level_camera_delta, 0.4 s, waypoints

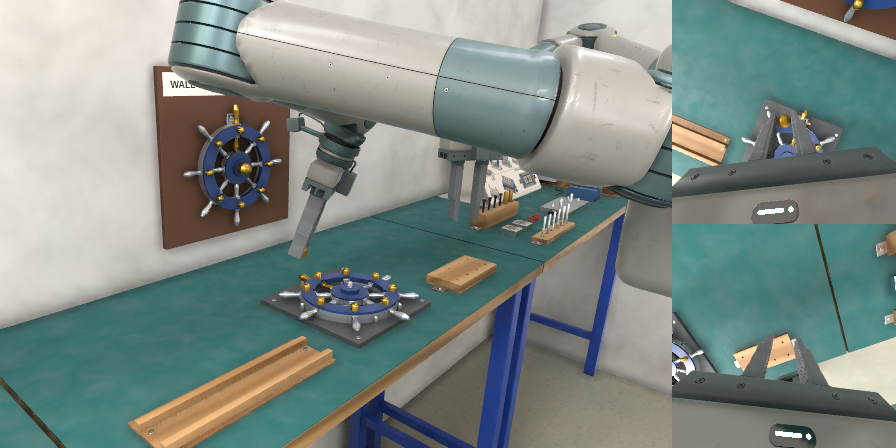R 287 295 1088, 0 100 0, 95 0 33, 40. L -51 309 870, -32 95 6, 19 0 98, 25. Base. Camera 1186, 1 29 96, 100 -4 0

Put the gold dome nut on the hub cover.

R500500500 L588523476500471502475 B500500500
